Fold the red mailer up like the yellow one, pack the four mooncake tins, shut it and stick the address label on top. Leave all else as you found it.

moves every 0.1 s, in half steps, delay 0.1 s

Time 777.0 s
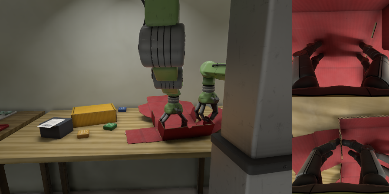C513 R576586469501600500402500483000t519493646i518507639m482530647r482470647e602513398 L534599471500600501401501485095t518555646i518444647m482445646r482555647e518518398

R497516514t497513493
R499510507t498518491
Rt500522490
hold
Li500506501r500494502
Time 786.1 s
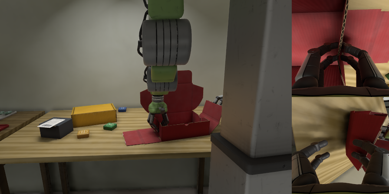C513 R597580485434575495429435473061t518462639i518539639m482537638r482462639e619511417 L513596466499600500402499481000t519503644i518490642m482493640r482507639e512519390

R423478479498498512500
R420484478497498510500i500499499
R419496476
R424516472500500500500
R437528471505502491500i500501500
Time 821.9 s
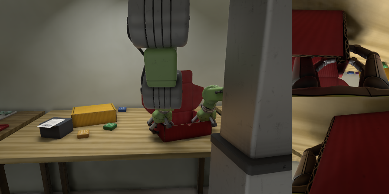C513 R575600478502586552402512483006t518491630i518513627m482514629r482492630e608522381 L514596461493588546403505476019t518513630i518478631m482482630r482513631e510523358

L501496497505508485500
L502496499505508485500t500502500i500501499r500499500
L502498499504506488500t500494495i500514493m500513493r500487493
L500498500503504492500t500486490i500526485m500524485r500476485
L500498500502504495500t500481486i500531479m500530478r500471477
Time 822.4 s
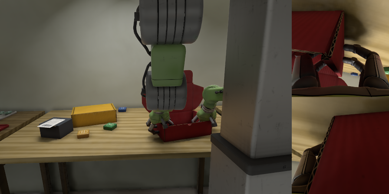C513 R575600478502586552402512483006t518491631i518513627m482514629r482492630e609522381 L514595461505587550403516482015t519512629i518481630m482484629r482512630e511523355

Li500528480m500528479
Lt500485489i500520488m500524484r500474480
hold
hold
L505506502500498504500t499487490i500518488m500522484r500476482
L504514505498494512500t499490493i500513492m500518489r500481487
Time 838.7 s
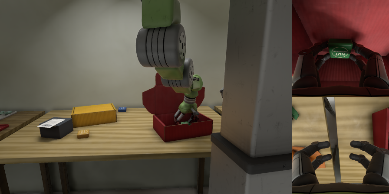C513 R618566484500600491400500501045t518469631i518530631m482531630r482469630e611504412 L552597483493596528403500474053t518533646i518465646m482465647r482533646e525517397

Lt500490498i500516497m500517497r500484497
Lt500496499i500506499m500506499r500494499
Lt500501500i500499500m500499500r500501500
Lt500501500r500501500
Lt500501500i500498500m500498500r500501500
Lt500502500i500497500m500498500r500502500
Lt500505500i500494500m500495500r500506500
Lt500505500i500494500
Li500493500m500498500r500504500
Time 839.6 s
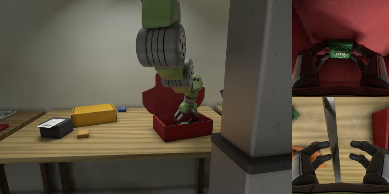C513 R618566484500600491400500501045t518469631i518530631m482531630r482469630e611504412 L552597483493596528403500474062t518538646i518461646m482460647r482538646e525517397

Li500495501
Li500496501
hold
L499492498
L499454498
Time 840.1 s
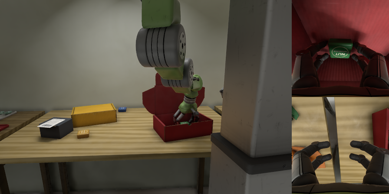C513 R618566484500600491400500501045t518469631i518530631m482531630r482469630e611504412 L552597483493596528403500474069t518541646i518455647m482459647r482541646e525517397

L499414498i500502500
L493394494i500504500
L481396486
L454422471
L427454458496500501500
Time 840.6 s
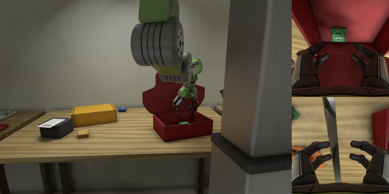C513 R618566484500600491400500501045t518469631i518530631m482531630r482469630e611504412 L547573480493596529403501474066t518541646i518458647m482459647r482541646e521511390

L413478449491500499500
L408492446486500497500
L404498448478500498500
L401498451473500498500
L398500461478500498500
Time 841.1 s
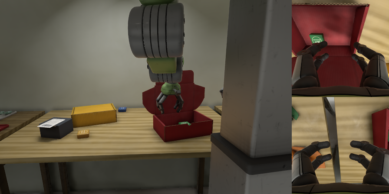C513 R618566483500600491400500501045t518469631i518530631m482531630r482469630e611504412 L522570466495599514403499475066t518541646i518459647m482459647r482541646e513510381

L396500470487500499500
L393500476494500500500
L393498480
L393498485
L393498491
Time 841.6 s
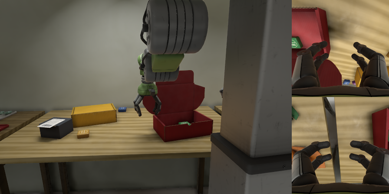C513 R618566483500600491400500501045t518469631i518530631m482531630r482469630e611504412 L494570460497600508403499475066t518541646i518459647m482459647r482541646e509510379

L394500504
L394500516
L395498522501502502500
L396498526
L396498526
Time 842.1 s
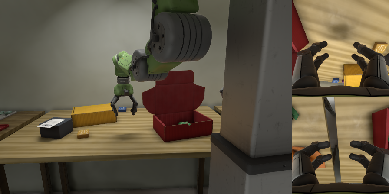C513 R618566484500600491400500501045t518469631i518530631m482531630r482469630e611504412 L462571465497600508403499476066t518541646i518459647m482459647r482541646e500510389

L396498524
L394496514
L394496504
L394498493508500503500
L395498486514500503500
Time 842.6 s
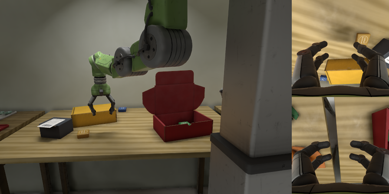C513 R618566484500600491400500501045t518469631i518530631m482531630r482469630e611504412 L436571467497599510403499476066t518541646i518459647m482459647r482541646e485507400

L396504481524500506500
L403516483529500508500
L435552487522500506500
L467576494512500504500
L490556497
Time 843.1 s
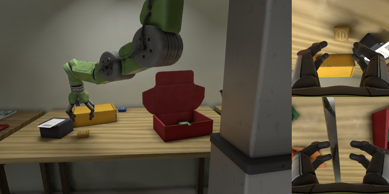C513 R618565483500600491400500501045t518469631i518530631m482531630r482469630e611504412 L415581464494596527403501477066t518541646i518459647m482459647r482541646e476511396

L500518500
L503500501
hold
L501502497503500501500t500503500i500497500m500497500r500503500
L504522499503498501500t500508500i500492500m500492500r500508500
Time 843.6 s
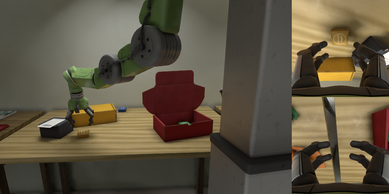C513 R618566483500600491400500501045t518469631i518530631m482531630r482469630e611504412 L415584464493596528403500477067t518541646i518459647m482459647r482541646e477513396

L506544498
L506552498501498502500
L502546499501496502500
L504538499
L502528499
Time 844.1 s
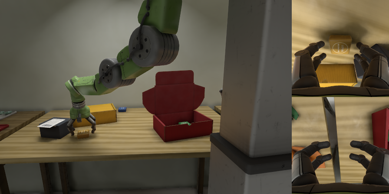C513 R618566484500600491400500501045t518469631i518530631m482531630r482469630e611504412 L416596465492596529403500474081t518549646i518451647m482452647r482548646e476516397

L503514497
L501502497
hold
hold
Lt500493500i500505500m500506500r500494500
Lt500488500i500511500m500511500r500488500
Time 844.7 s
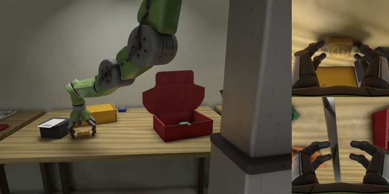C513 R618566483500600491400500501045t518469631i518530631m482531630r482469630e611504412 L416598464492595529403500474082t518548646i518451647m482451647r482548646e476516397

Lt500488500i500512500m500512500r500488500
Lt500489500i500512500m500512500r500488500
Lt500496500i500512500m500510500r500495500
Lt500496500i500512500m500505500r500495500
Li500504500m500505499r500495499
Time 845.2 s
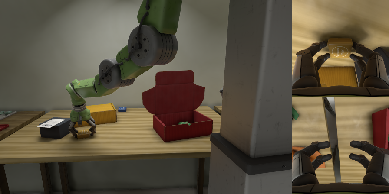C513 R618566484500600491400500501045t518469631i518530631m482531630r482469630e611504412 L416598465492595529403500474058t518535647i518461646m482464647r482535647e476516397

Lt500491498i500507499m500513497r500487497
Lt500486497i500514498m500521495r500479495
Lt500486496i500517497m500523494r500479495
Lt500488497
Lm500522495
L501482497
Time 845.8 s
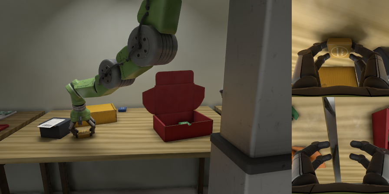C513 R618566484500600491400500501045t518469631i518530631m482531630r482469630e611504412 L416598465492595529403500474053t518532646i518463646m482464647r482533646e476516397

L501448497
L499418498
L503410497
L503408497
L501410497
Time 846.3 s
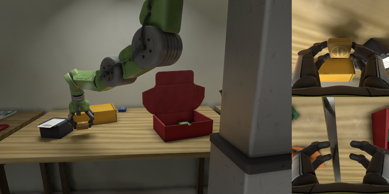C513 R618565484500600491400500501045t518469631i518530631m482531630r482469630e611504412 L416581464491595529403499474053t518532646i518463646m482464647r482533646e479512395

L502432499
L502466499
hold
hold
hold
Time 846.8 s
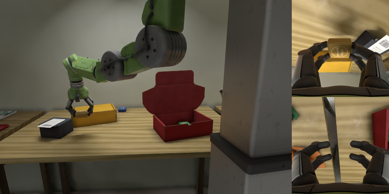C513 R618566484500600491400500501045t518469631i518530631m482531630r482469630e611504412 L416570464492595529403499474053t518532646i518463646m482464647r482533646e479510395

hold
hold
L503496497
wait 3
B500502498
B500507492
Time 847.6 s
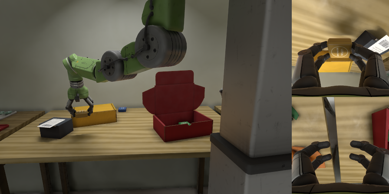C513 R618566484500600491400500501045t518469631i518530631m482531630r482469630e611504412 L416570464492595529403499474053t518532646i518463646m482464647r482533646e479510394

L502498499 B500514484
B499521475
B499529467
B499536459
B499541452
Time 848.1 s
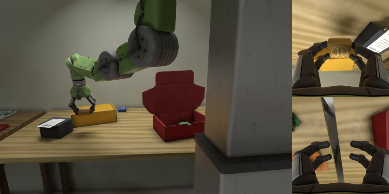C513 R619566476499600491401500510045t518469631i518530631m482531630r482469630e604504405 L416570475494595529401499483053t518532646i518463646m482464647r482533646e471510401

B499546445
B499551440
B499556436
B500558432
B500560429
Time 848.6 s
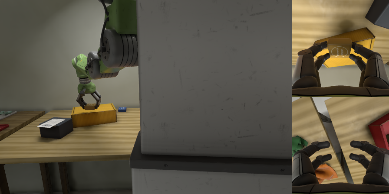C513 R617566458497600492405500532045t518469631i518530631m482531630r482469630e587504390 L419570501501595530400499505053t518532646i518463646m482464647r482533646e456510418

B500562427
B500563427
B500562428
B500561429
B500559431
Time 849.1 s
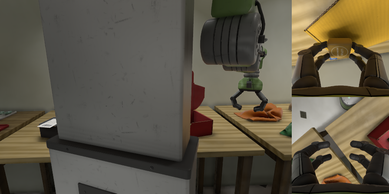C513 R609565436495600493418500557045t518469631i518530631m482531630r482469630e562504380 L431570532509595528405500532053t518532646i518463646m482464647r482533646e444510442

B500555435
B499551440
B499547446
Lm500523494r500481496 B499542452
L500496496 B499536458
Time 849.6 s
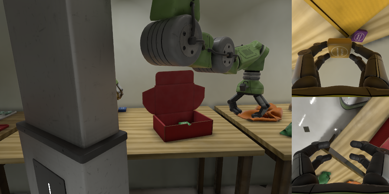C513 R599565420494600494433500574045t518469631i518530631m482531630r482469630e541504376 L447570555515595525415500553053t518532646i518463646m482464647r482533646e439510463

B499529466
B499522474
B499515482
B499507491
hold
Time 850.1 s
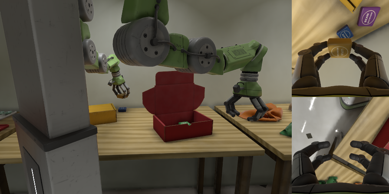C513 R593565414493600495441500581045t518469631i518530631m482531630r482469630e532504376 L456570564518595524421500562053t518532646i518463646m482465646r482533646e438510471

hold
hold
hold
hold
hold
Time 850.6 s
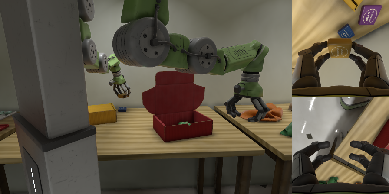C513 R593566413493600495441500581045t518469631i518530631m482531630r482469630e532504376 L457570563518595524421499562053t518532646i518463646m482465646r482533646e438510471

hold
hold
hold
B497504501
B490515503
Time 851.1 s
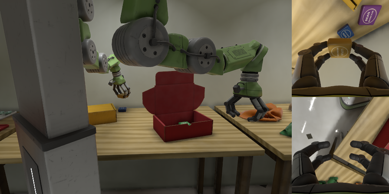C513 R593566414493600495441500581045t518469631i518530631m482531630r482469630e531504376 L456570563518595524421499562053t518532646i518463646m482465646r482533646e438510471

B482529505
B477538507
B475539508
B478534507
B486522504
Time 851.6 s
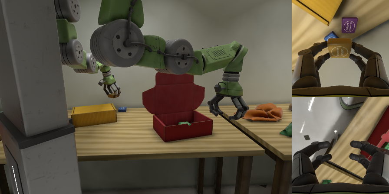C513 R571565421494600494439501579045t518469631i518530631m482531630r482469630e510504382 L431570567518595524420500560053t518532646i518463646m482465646r482533646e414510475

hold
hold
hold
hold
hold
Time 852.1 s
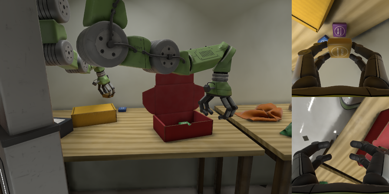C513 R571567421492600495439500579045t518469631i518530631m482531630r482469630e509504383 L430570567517596524420499560053t518532646i518463646m482465646r482533646e413510475

hold
hold
hold
hold
hold
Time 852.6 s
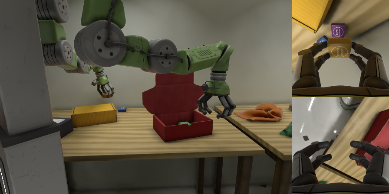C513 R568565422493600494439500579045t518469631i518530631m482531630r482469630e508504383 L427570568518595524420500560053t518532646i518463646m482465646r482533646e412510475

R501500497 L536496466500492500500
L567498435500482500500
L580500421500480500500
L583498422500480500500
L584498424500480500500
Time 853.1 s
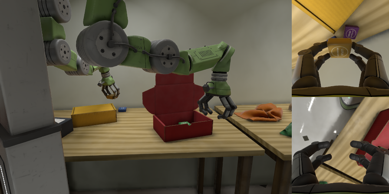C513 R568565422493600494439500579045t518469631i518530631m482531630r482469630e508504383 L444570553513595527412499548053t518532646i518464646m482465646r482533646e417513461

L584500424499480498500
L581500423499480498500
L573500419499480498500
L561498409499482498500
L548498399497482499500
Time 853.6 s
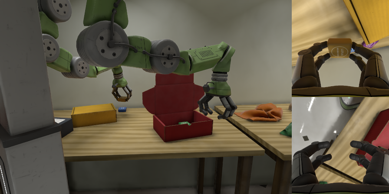C513 R568566422493600494439500579045t518469631i518530631m482531630r482469630e508504383 L463570534509595529405499532053t518532646i518464646m482465646r482533646e419514447

L535500393497484499500
L524500392500484500500
L513500392500484500500
L506500390497486499500e458498454
L499502389497488499500e452504461
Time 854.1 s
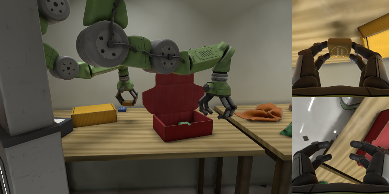C513 R568566422493600494439500579045t518469631i518530631m482531630r482469630e508504383 L471570502504595530401499515053t518532646i518464646m482465646r482533646e410513432

Re500500500 L494502388497488499500e449508469
L492500389497488499500
L498500391498486501500
L517502396498484501500
L544502405497484499500
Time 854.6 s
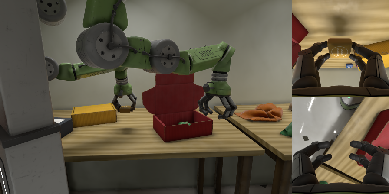C513 R568566422493600494439500579045t518469631i518530631m482531630r482469630e508504383 L471570475501595531400499504053t518532646i518464646m482465646r482533646e398511429

L573500430497482499500
L594500456496482501500
L608500481496484501500
L611498499497486499500
L609498515499486498500
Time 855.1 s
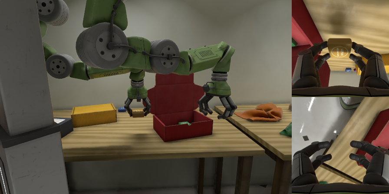C513 R569566422493600494439500579045t518469631i518530631m482531630r482469630e508504383 L494571462495595530401499488053t518532646i518464646m482465646r482533646e423510434

L607498524499488498500
L605496531499490498500
L603496537499492496500
L602498541500492496500
L595500540501492497500
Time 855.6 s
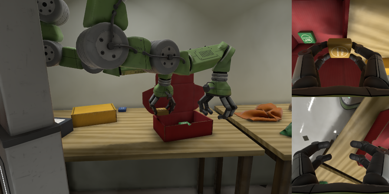C513 R569566422493600494439500579045t518469631i518530631m482531630r482469630e508504383 L523571469492596528403499477053t518532646i518463646m482465646r482533646e455504440

L559498524
L519496510
hold
hold
hold
